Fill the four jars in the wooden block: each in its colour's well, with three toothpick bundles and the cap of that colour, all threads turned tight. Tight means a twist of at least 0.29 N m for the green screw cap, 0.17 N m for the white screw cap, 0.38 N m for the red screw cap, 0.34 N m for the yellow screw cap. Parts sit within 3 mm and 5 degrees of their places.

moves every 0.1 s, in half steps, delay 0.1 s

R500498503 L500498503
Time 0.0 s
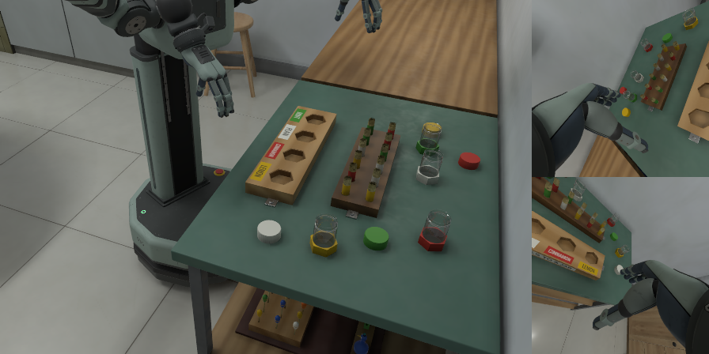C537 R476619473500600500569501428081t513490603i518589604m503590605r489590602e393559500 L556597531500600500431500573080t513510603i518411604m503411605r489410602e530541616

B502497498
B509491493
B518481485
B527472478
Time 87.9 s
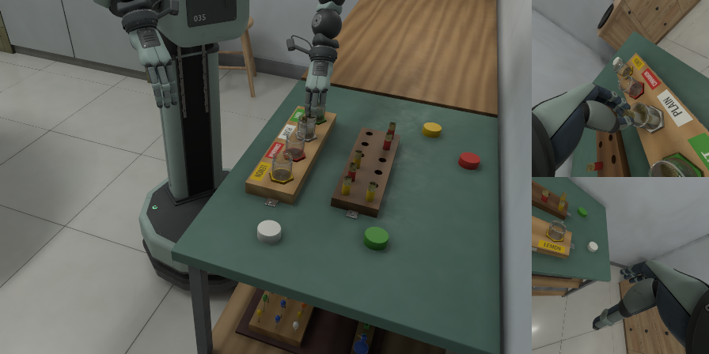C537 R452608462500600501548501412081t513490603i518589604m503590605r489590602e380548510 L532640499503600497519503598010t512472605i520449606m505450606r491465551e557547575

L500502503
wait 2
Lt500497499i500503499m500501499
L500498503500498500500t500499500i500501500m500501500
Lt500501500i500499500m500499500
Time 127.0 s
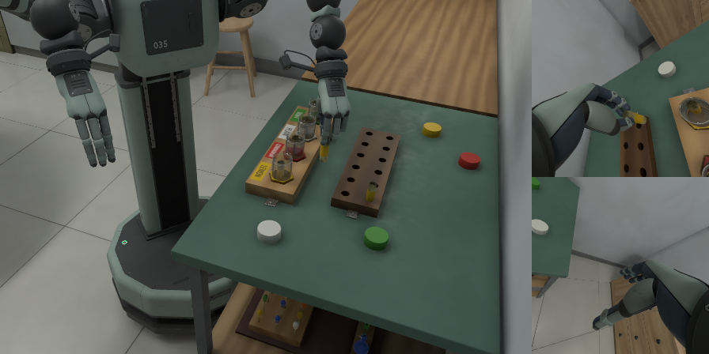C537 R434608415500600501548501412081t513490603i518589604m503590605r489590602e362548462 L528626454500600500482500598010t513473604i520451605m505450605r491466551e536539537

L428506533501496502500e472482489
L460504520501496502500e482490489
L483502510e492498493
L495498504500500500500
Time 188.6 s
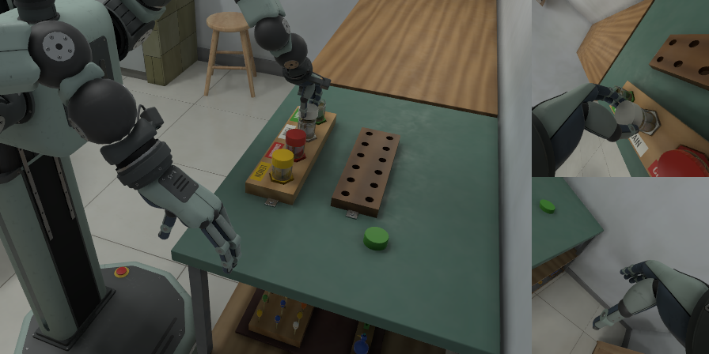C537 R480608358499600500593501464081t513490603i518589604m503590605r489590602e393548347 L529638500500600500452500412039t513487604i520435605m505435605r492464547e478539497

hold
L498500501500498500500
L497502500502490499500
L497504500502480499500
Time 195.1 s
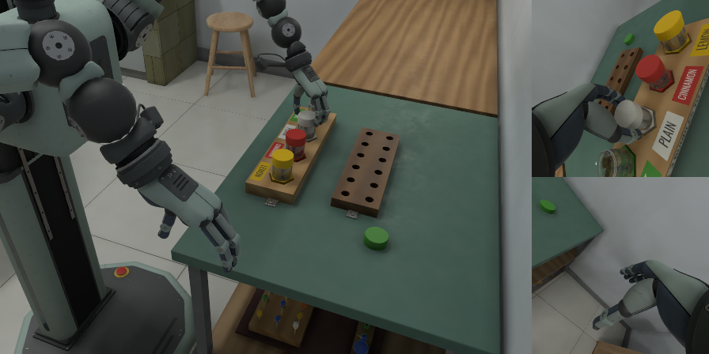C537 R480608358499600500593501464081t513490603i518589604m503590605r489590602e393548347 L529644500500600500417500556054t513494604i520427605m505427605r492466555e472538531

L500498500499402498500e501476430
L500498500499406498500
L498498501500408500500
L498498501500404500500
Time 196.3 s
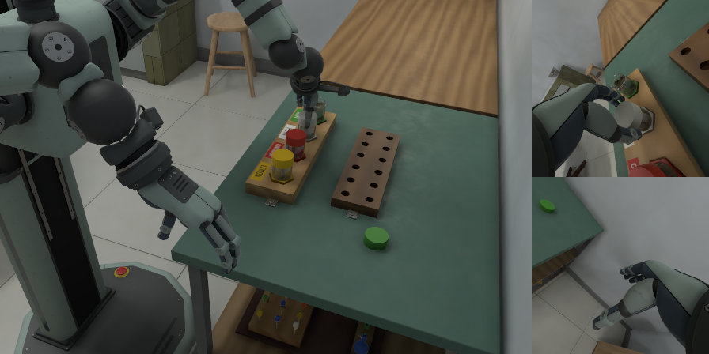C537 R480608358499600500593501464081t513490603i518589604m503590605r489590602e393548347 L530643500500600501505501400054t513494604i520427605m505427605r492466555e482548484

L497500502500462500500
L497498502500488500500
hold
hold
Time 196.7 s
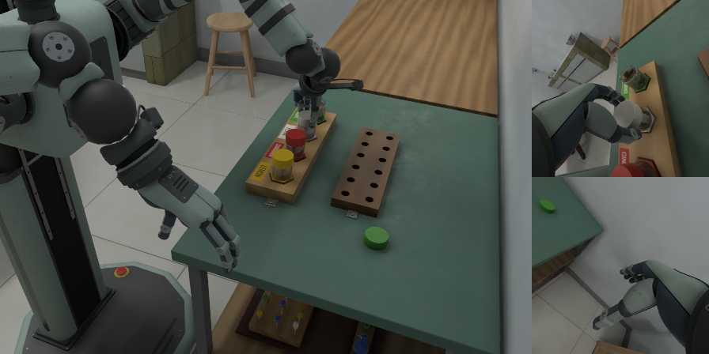C537 R480608358499600500593501464081t513490603i518589604m503590605r489590602e393548347 L529643500500600501523501403054t513494604i520427605m505427605r492466555e484551484

L495500504t500497500i500502500m500503500
L495500506t500495500i500505500m500505500
Lt500495500m500505500
L497500502t500495500i500505500m500505500
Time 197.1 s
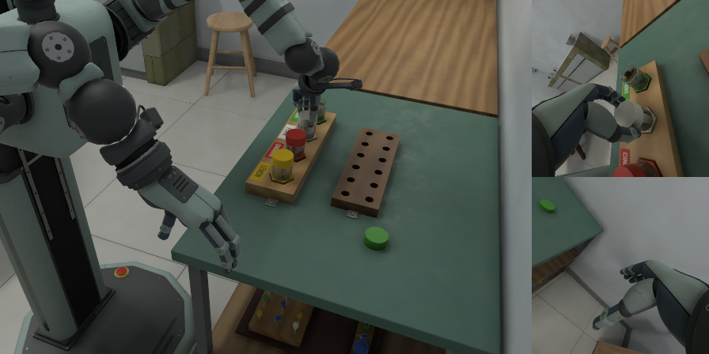C537 R480608358499600500593501464081t513490603i518589604m503590605r489590602e393548347 L529643500500600501522501402047t513491604i520431605m505431605r492466555e484550484

L497502502t500495500i500505500m500505500
Lt500501500i500505500m500505500
Lt500494500i499503500m500502500
L498504501499504498500t501480497i499508499m500507498r500500498
L498504501499532498500t503467491i498513497m500512496
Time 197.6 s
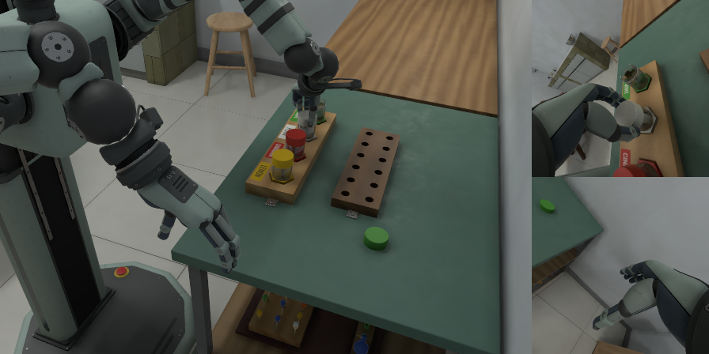C537 R480608358499600500593501464081t513490603i518589604m503590605r489590602e393548347 L529643501500600501522501402042t513490605i520435606m505435605r492466555e484550485

L498504504498564501500t503465489i498516496m500515495r500500497
L498504504498588501500t503465489i498518496m500517495
L501502504500600500500i499519496r500500498
L501504504500606500500r500500498
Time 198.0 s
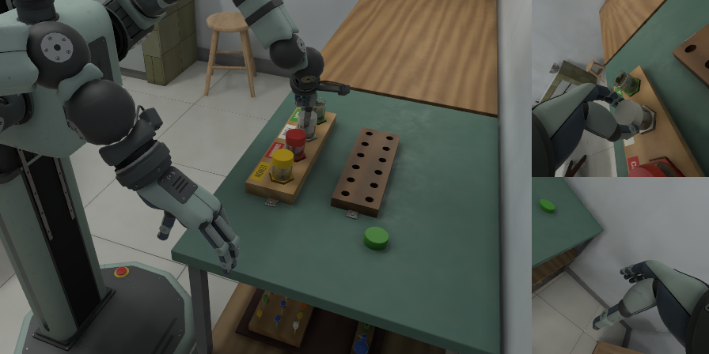C537 R480608358499600500593501464081t513490603i518589604m503590605r489590602e393548347 L529644501500600500474500403039t513487604i520435605m505435605r492466552e478542487

L502504503500608500500r500500498
L501504502498608501500e489470570
L501504502498606501500r500499498
L500504500499604498500e494484596
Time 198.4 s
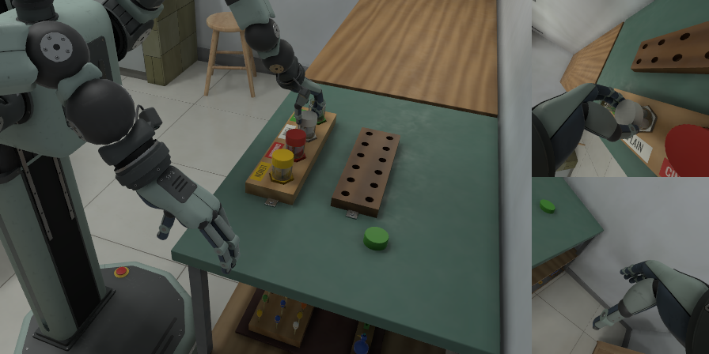C537 R480608358499600500593501464081t513490603i518589604m503590605r489590602e393548347 L529644501499600500414499448039t513487605i521435605m505436605r492466550e475535501

L500504500499600498500e493492582
L500504500500598500500r500499498
L499504498500598500500
L497504500498600501500
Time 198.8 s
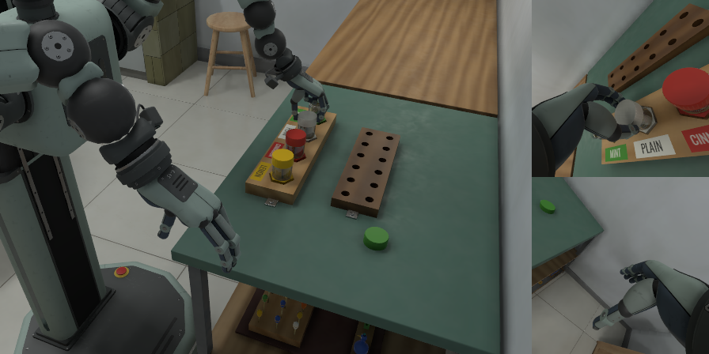C537 R480608358499600500593501464081t513490603i518589604m503590605r489590602e393548347 L529644501499600501401499517038t513487605i521435605m505436605r492465547e473535520

L497504500498606501500
L497504500498608501500
L497504500499608498500
L497504500500608500500
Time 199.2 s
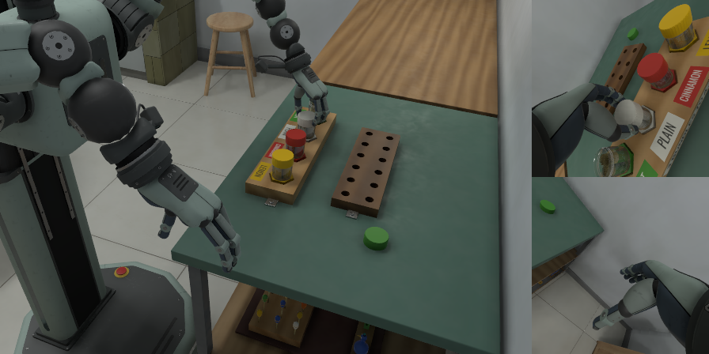C537 R480608358499600500593501464081t513490603i518589604m503590605r489590602e393548347 L530644500499600501439499580039t512487605i521435605m505436605r492464547e476542531

L496504501500608500500
L496504501500608500500
L494502502500608500500
L494502502501608502500
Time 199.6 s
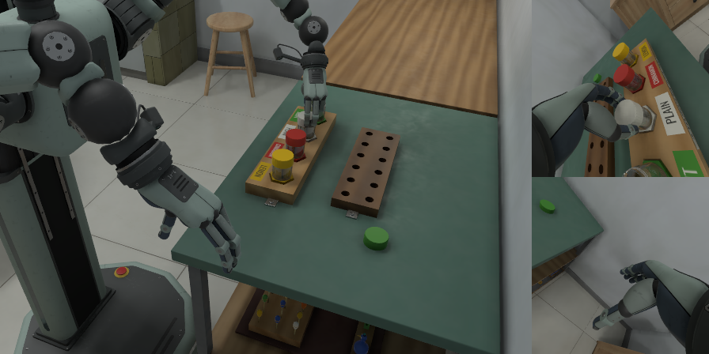C537 R480608358499600500593501464081t513490603i518589604m503590605r489590602e393548347 L530644500500600501512499599039t512487605i521435605m505436605r492464547e485552528

L494504502501606502500
L494504502500606500500
L495504504500608500500
L495504504501602502500
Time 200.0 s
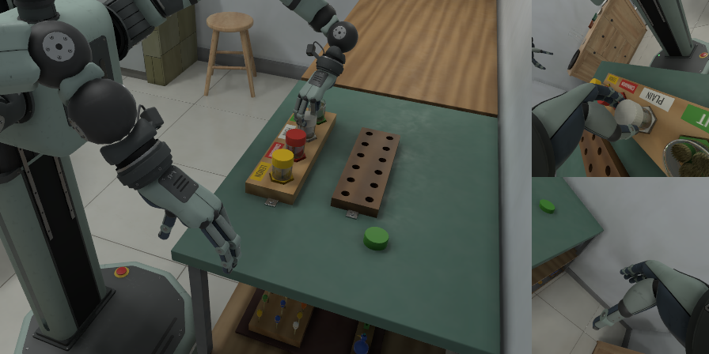C537 R480608358499600500593501464081t513490603i518589604m503590605r489590602e393548347 L529644500501600500577500563039t514487605i521435605m505436605r492464547e493563520

L495504504503590500500
L495504506501564502500
L496504508501532502500m500514496r500499500
Lt493465488m500512496
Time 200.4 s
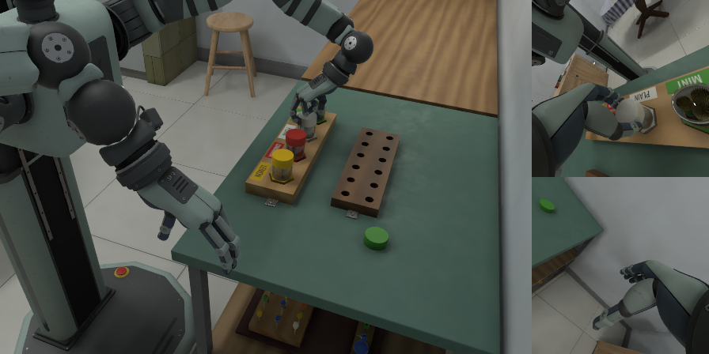C537 R480608357499600500593501464081t513490603i518589604m503590605r489590602e393548347 L529644499500600500599500515038t522487604i519435605m504439605r492464547e496567512

hold
Lt492466489
L497504510500496500500t496484497i500509499m501506499
L497504510500486500500t500501500i501500500m501500500
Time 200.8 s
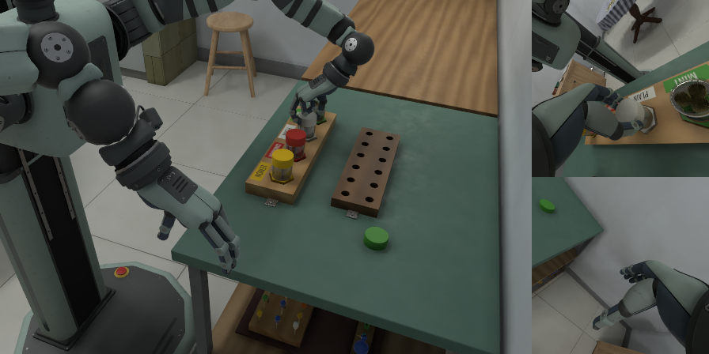C537 R480608358499600500593501464081t513490603i518589604m503590605r489590602e393548347 L529644499500600500599500514037t522487604i519434605m503439605r492464547e496567512

L497504510500478500500i500499500
L499502508501476502500m500499500
L499500506501480502500t501499500i500499500
L498500504502486499500t501500500i500498500m500499500
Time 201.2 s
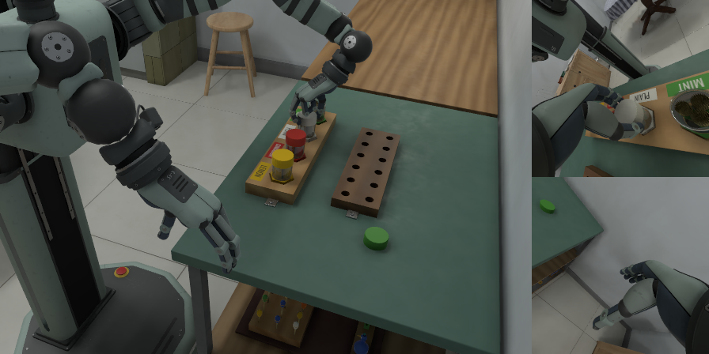C537 R480608358499600500593501464081t513490603i518589604m503590605r489590602e393548347 L529644500500600500596500529042t521490604i519433605m504436605r492464547e495566516

L498486501500492497500t500504500i500495500m500495500r500501501
L497466500t496507500i500492500m501491500r500501504
L503460483500486500500t494509500i501490500m501488500r500502505
L511468457500468500500t493506500r500502506
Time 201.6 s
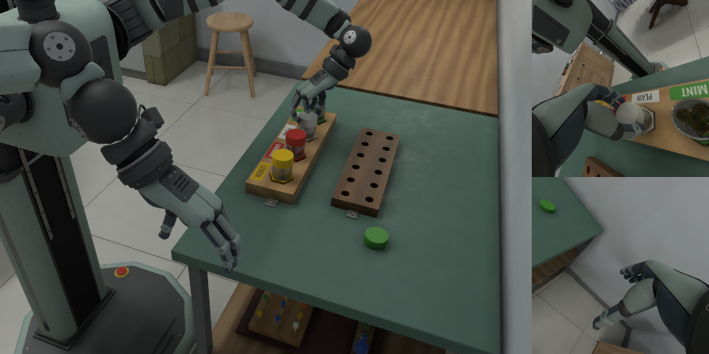C537 R480608358499600500593501464081t513490603i518589604m503590605r489590602e393548347 L529640500501600501594499535054t520495605i519426605m504429605r492465549e493563518

L524482425500444500500t495503500i501497500m501496500r500501504
L535492395500424500500t497501500i501500500r500500503
L539498377500410500500i500502500
L538498370500404500500t499500500
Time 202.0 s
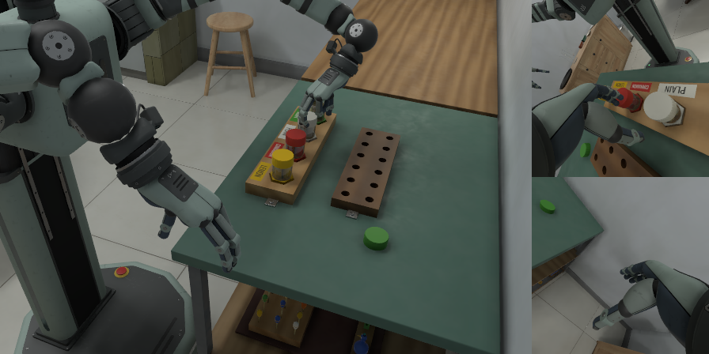C537 R480608358499600500593501464081t513490603i518589604m503590605r489590602e393548347 L536637482500600501569499572064t514499605i520422605m505423605r492466554e493562516

L540498369499404498500i500501500r500500501
L541498370499404498500
L540502372499404498500
L540510372499404498500
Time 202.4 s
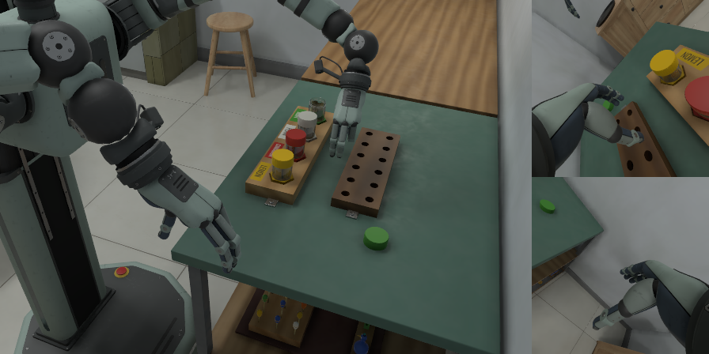C537 R480608358499600500593501464081t513490603i518589604m503590605r489590602e393548347 L544637455499600501507499600063t513499605i520423605m505423605r492466556e492558507

L539524374500408497500
L539542377500410497500
L536552387500416497500
L531554400499426498500
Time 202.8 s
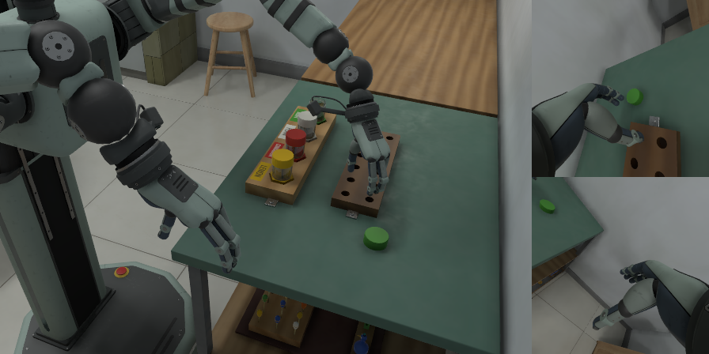C537 R480608358499600500593501464081t513490603i518589604m503590605r489590602e393548347 L553644429499600501444498583063t513499605i520423605m505423605r492466556e491563486

L522552429499448498500
L508548464499472498500
L500534490
L498516501
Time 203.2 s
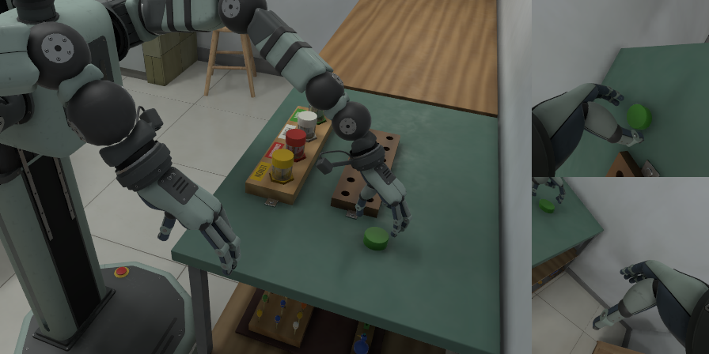C537 R480608357499600500593501464081t513490603i518589604m503590605r489590602e393548347 L557654416499600501421499561063t513499605i520423605m505423605r492466556e490574475

hold
L498498501
hold
hold
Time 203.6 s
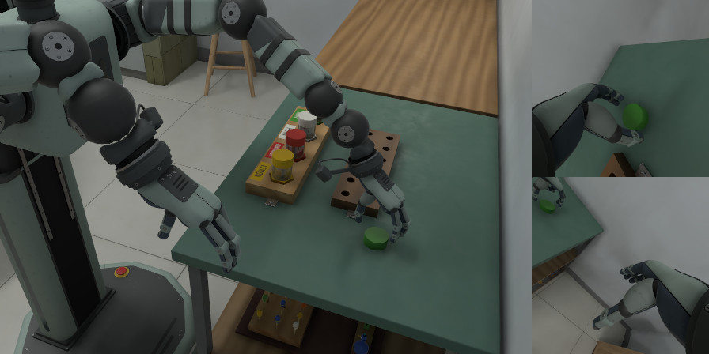C537 R480608358499600500593501464081t513490603i518589604m503590605r489590602e393548347 L557655416499600500421499561063t513499605i520423605m505423605r492466556e490574474

L501506502502498499500t500498500i500502500m500502500
L503514500502496499500t500495500i500505500m500505500
L501518502m500505500
L500518503t500495500i500505500m500505500
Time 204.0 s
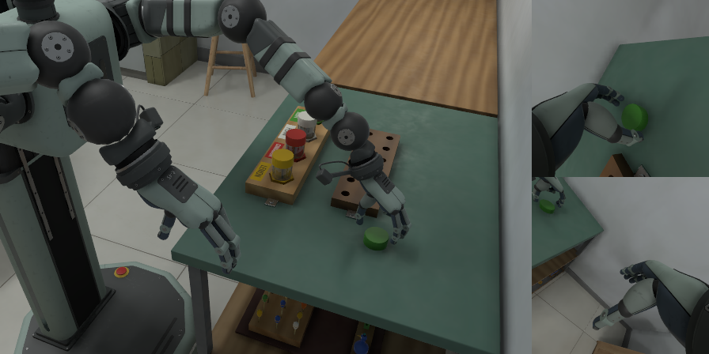C537 R480608358499600500593501464081t513490603i518589604m503590605r489590602e393548347 L558657416500600501420499560057t513496605i520426605m505426605r492466556e490577473

L498516504t500495500i500505500m500505500
L498514504t499495500i500505500m500505500
L498508504t499496500i500505500m500505500
L497504502t500496500i500505500m500505500
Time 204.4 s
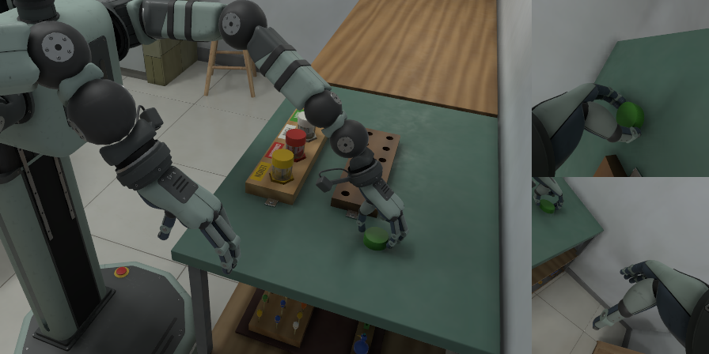C537 R480608358499600500593501464081t513490603i518589604m503590605r489590602e393548347 L558661416500600501420499560046t513491605i520432605m505432605r492466556e490579473

L498502501t500496500i500505500m500505500
Lt501500500i500501500m501500500
Lt501487499i499505499m500505499r500500499
L498498504t502473495i499511498m500511497r500500497
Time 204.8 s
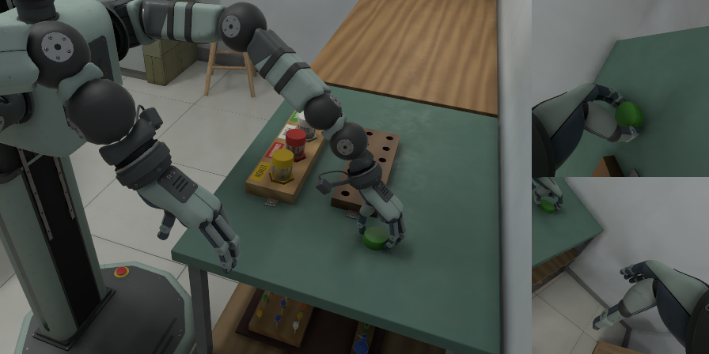C537 R480608358499600500593501464081t513490603i518589604m503590605r489590602e393548347 L558661416500600501420499560042t513490605i520435605m505435605r492466555e490579472

L498480507t503465490i498516496m499516495
L497460512499496498500r500500498
L491442542499480498500t502466489i498519496m500518494r500500498e501440532
L483436572500464500500r500500498e496420545
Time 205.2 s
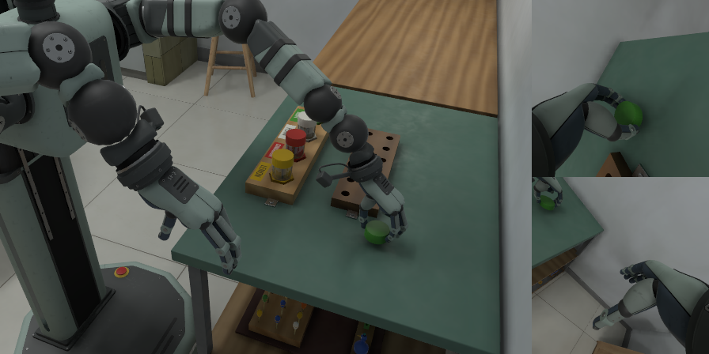C537 R480608358499600500593501464081t513490603i518589604m503590605r489590602e393548347 L557655419500600501416500555039t513487605i520435605m505435605r492466552e490572476

L478430598500450500500r500500498
L475430611500444500500
L475436618500440500500r500500498
L476446622500436500500
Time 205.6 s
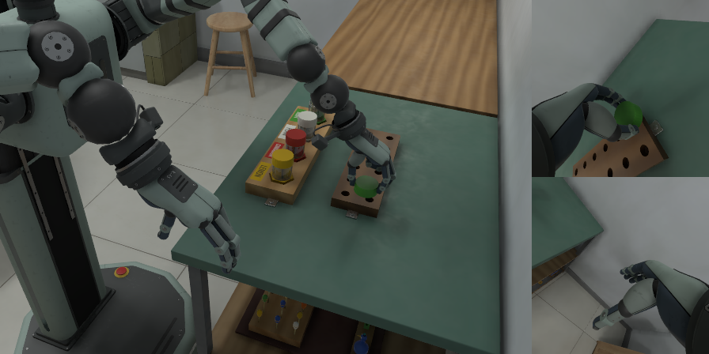C537 R480608358499600500593501464081t513490603i518589604m503590605r489590602e393548347 L553640441500600500402500519039t512487605i520436605m506435605r492466550e487553487

L475466628500434500500
L474484633500432500500r500499498
L474496636501430502500
L472498635501430502500
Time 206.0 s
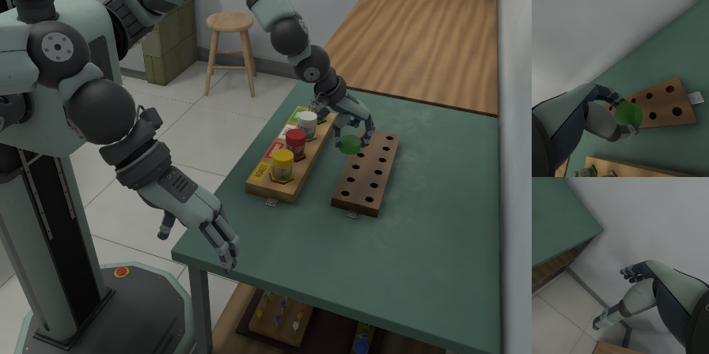C537 R480608358499600500593501464081t513490603i518589604m503590605r489590602e393548347 L547636468500600500404500470039t512487604i520436605m506435605r492465548e483545497

L472498635500430500500
L472500635500430500500t504466489r500499499
L474500633500430500500
L473500632501432502500
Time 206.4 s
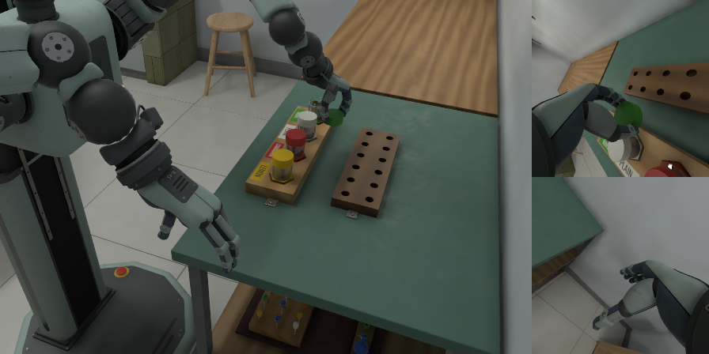C537 R480608358499600500593501464081t513490603i518589604m503590605r489590602e393548347 L541636496500600500431500428039t512487605i520436605m506435605r492464547e483544506

L474498626500434500500
L477500614500440500500
L482508580500458500500
L489514546501478502500
